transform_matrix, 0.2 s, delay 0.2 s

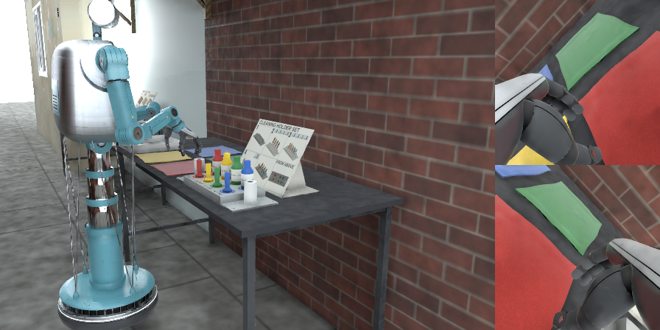R 411 -101 97, 0 0 -100, 100 0 0, 52, tips 15 13 124, 21 80 125, 4 80 125. L 410 100 97, -1 0 -100, -100 0 1, 52, tips 15 -14 125, 21 -81 125, 4 -81 125. Base. Camera -446 -2127 532, 49 84 -22, 86 -50 0
right matrix: 0.000 1.000 -0.003 0.411 1.000 0.000 -0.004 -0.101 -0.004 -0.003 -1.000 0.097; gripper: 0.052; thumb: 0.015 0.013 0.124; index: 0.021 0.080 0.125; middle: 0.004 0.080 0.125
left matrix: 0.002 -1.000 -0.006 0.410 -1.000 -0.002 0.001 0.100 -0.001 0.006 -1.000 0.097; gripper: 0.052; thumb: 0.015 -0.014 0.125; index: 0.021 -0.081 0.125; middle: 0.004 -0.081 0.125
base: 0.000 0.000 0.000

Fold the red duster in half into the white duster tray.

right matrix: -0.009 1.000 -0.003 0.413 1.000 0.009 -0.005 -0.101 -0.005 -0.004 -1.000 0.056; index: 0.021 0.081 0.125
left matrix: 0.013 -1.000 0.001 0.409 -1.000 -0.013 -0.003 0.099 0.003 -0.001 -1.000 0.056; index: 0.021 -0.080 0.125; middle: 0.004 -0.080 0.125
